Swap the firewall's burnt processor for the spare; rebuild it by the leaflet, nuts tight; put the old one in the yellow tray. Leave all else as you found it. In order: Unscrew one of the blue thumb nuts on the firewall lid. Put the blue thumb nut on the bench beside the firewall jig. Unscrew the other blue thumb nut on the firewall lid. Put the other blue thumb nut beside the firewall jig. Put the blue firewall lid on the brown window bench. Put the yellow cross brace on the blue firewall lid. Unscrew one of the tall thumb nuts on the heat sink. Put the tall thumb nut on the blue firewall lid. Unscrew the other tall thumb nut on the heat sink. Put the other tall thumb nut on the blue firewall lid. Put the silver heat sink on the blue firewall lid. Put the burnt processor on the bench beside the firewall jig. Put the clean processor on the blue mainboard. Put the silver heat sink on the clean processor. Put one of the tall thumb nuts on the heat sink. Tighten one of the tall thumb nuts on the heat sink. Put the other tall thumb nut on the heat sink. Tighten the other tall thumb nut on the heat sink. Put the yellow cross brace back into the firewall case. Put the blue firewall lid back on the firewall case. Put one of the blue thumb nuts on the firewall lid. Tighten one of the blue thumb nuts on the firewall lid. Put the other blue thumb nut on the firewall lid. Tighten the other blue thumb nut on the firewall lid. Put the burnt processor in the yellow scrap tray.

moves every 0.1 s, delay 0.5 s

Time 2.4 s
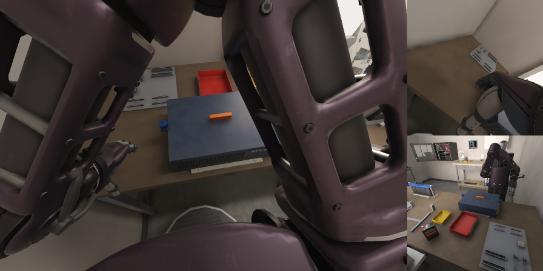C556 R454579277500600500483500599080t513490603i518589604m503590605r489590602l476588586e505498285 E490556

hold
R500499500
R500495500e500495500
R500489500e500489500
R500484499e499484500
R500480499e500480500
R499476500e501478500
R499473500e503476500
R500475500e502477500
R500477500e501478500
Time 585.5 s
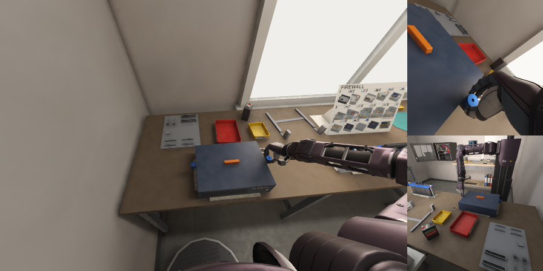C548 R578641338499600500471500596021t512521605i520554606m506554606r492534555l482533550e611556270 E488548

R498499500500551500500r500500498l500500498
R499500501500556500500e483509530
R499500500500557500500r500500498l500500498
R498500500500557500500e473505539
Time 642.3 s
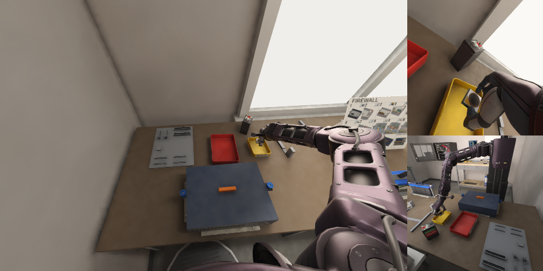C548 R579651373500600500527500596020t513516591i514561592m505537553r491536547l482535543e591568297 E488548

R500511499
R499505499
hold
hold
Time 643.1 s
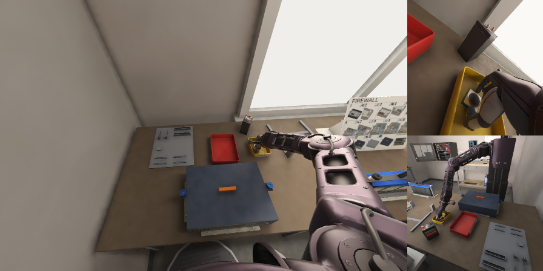C548 R579665373500600500526500596020t513516591i514561592m505537553r491536547l482535543e584578300 E488548

Rt498495500i499505500
Rt500494500i499508500m500500502r500500501l500500501
Rt499496500i499506499m500500505r501498503l500499503
R499499499500499500500m500500505r500499505
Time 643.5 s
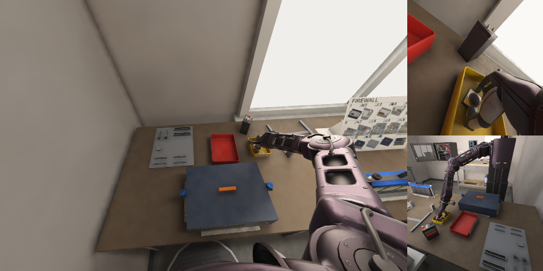C548 R579665373500600500526500597020t513516591i514561592m505537553r491536547l482535543e584578300 E488548

R499497499t501500499m500500505r500499503l501499504
R499489499m500499504
R499478499t501500500r500500502l500499503
R499464499m500500502l500499502e516475495
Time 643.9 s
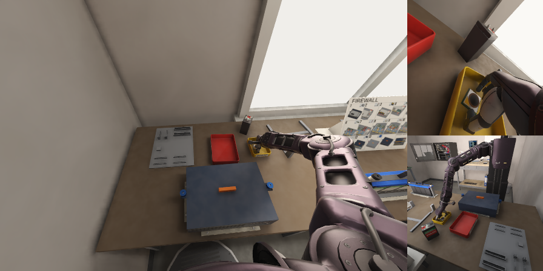C548 R579665373500600500526500597029t512511591i513567592m505537554r491535548l482535544e584578300 E488548

R499454498r500500502e518469494
R499451498r500500502
R499452498l500500501
R499460499
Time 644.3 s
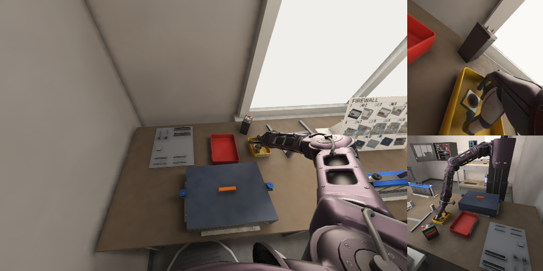C548 R579662372500600500525500597030t513510591i513569591m505536561r492534552l482533548e587575299 E488548

R499470499
R499484499
R499494500
hold
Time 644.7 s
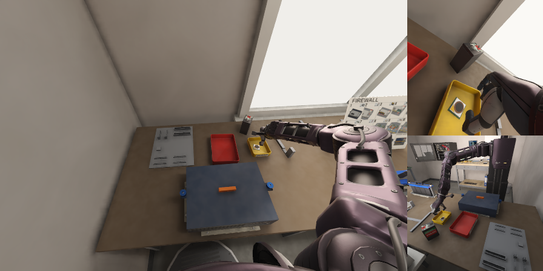C548 R579644373500600500525500597030t513510591i513569591m505537562r492534555l482532550e594563295 E488548

hold
hold
hold
hold
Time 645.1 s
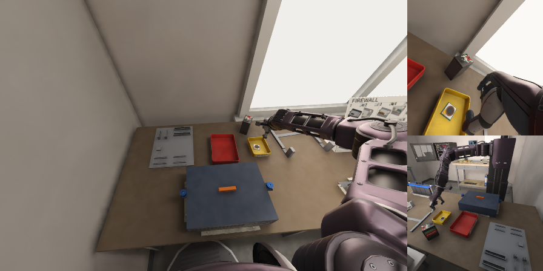C548 R579633372500600500525500597030t513510591i513569591m505537562r492534555l482532550e596559293 E488548

hold
hold
hold
hold
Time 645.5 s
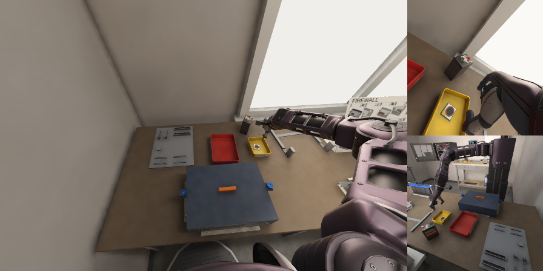C548 R579633373500600500525500597030t513510591i513569591m505537562r492534555l482532550e596559293 E488548

hold
hold
hold
hold
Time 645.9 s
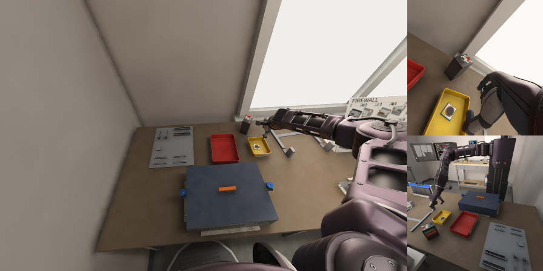C548 R579634373500600500525500597030t513510591i513569591m505537562r492534555l482532550e596559293 E488548

hold
hold
hold
hold
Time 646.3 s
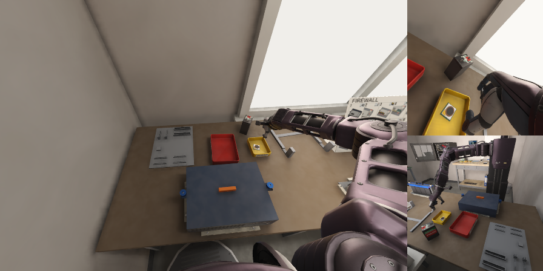C548 R579634373500600500525500597030t513510591i513569591m505537562r492534555l482532550e596559293 E488548

done
